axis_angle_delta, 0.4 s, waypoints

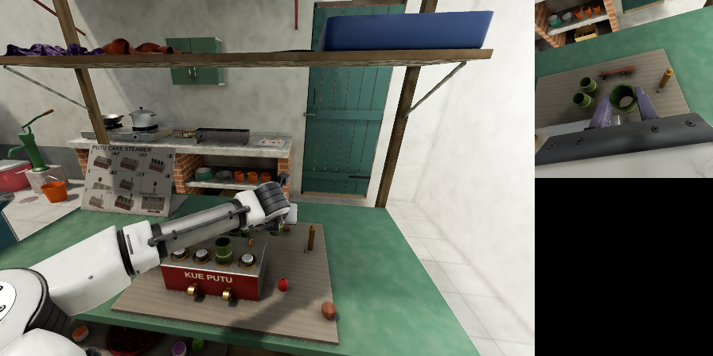R 773 193 167, 72 16 -68, 22 -98 0, 39. Base. Head 20 24. Camera 257 32 540, 86 31 -41, 34 -94 0

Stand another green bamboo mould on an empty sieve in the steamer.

position: -8.7 2.6 1.8; rotation: -0.02 0.01 1.00 11.4; gripper: 3.5
base: 0.0 0.0 0.0
